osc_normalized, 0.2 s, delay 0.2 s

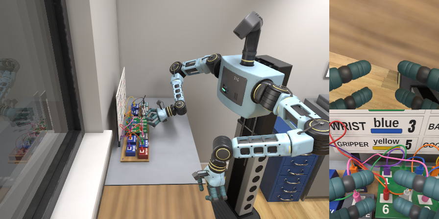R 497 -244 121, 91 -23 -34, -25 -97 -1, 19, tips 19 -18 109, 19 17 109, -19 18 109, -19 -18 109. L 435 379 135, 12 0 -99, 0 -100 0, 27, tips 19 22 109, 19 -21 109, -19 -22 109, -19 21 109. Base. Camera 839 910 854, -33 -81 -48, -93 35 4

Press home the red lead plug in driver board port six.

[0.001, -0.001, -0.005, 0.000, 0.000, 0.000, 0.65, 0.000, 0.000, 0.000, 0.000, 0.000, 0.000, 0.000, 0.000, 0.000, 0.000, 0.000, 0.000, 0.000, 0.000, 0.000, 0.000, 0.000, 0.000, 0.52, 0.000, 0.000, 0.000, 0.000, 0.000, 0.000, 0.000, 0.000, 0.000, 0.000, 0.000, 0.000, 0.000, 0.000, 0.000]
